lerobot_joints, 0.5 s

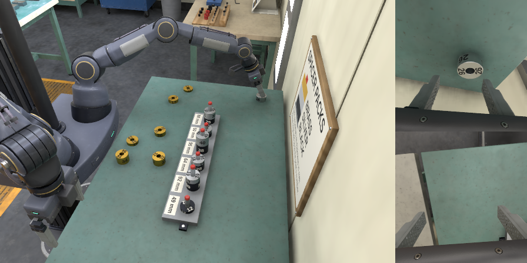R joints 17 -4 -12 103 -19 72 -24, 311 -430 1063, 0 0 -100, 0 100 0, 110. L joints 15 61 1 38 -21 50 1, 747 401 916, 44 9 -89, -19 98 0, 64. Torso joints 511. Base. Camera 670 -739 1666, -13 73 -67, 98 19 1
{"right_j1.pos": 16.5, "right_j2.pos": -4.1, "right_j3.pos": -11.7, "right_j4.pos": 102.7, "right_j5.pos": -19.3, "right_j6.pos": 72.4, "right_j7.pos": -23.8, "right_grip.pos": 100, "left_j1.pos": 14.7, "left_j2.pos": 61.3, "left_j3.pos": 1.1, "left_j4.pos": 37.9, "left_j5.pos": -21.5, "left_j6.pos": 49.6, "left_j7.pos": 1.3, "left_grip.pos": 59, "t1.pos": 511.1, "forward.pos": 0.0, "left.pos": 0.0, "turn_left.pos": 0.0}

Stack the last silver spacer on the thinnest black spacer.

{"right_j1.pos": 16.5, "right_j2.pos": -4.1, "right_j3.pos": -11.7, "right_j4.pos": 102.7, "right_j5.pos": -19.3, "right_j6.pos": 72.4, "right_j7.pos": -23.8, "right_grip.pos": 100, "left_j1.pos": 16.2, "left_j2.pos": 64.4, "left_j3.pos": 1.8, "left_j4.pos": 31.2, "left_j5.pos": -20.8, "left_j6.pos": 52.4, "left_j7.pos": -1.2, "left_grip.pos": 59, "t1.pos": 511.1, "forward.pos": 0.0, "left.pos": 0.0, "turn_left.pos": 0.0}
